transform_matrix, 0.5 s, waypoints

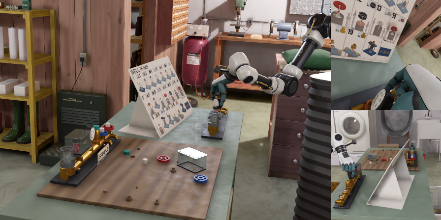R 467 -404 992, 0 1 -100, -18 -98 -1, 26, tips 16 18 124, 14 74 125, 6 45 63, -10 42 57, -22 41 51. Base. Camera 1891 808 1482, -65 -71 -28, -75 66 4
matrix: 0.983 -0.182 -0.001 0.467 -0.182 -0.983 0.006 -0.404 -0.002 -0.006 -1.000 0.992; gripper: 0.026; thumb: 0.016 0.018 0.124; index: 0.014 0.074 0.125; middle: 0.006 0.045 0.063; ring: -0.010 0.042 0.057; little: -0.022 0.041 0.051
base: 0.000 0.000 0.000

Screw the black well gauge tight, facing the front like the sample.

matrix: 0.735 0.678 -0.024 0.466 0.678 -0.735 -0.005 -0.405 -0.021 -0.012 -1.000 0.991; gripper: 0.011; thumb: 0.017 0.050 0.114; index: 0.019 0.043 0.115; ring: -0.011 0.042 0.056; little: -0.022 0.042 0.050
